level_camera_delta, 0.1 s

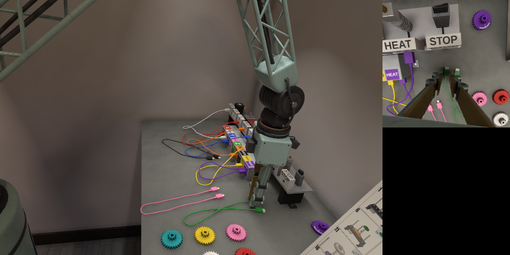R 246 546 616, -1 100 0, -6 0 -100, 23. Base. Camera 573, 3 45 89, 100 -8 0

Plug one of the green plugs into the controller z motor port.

R500502500500500499500
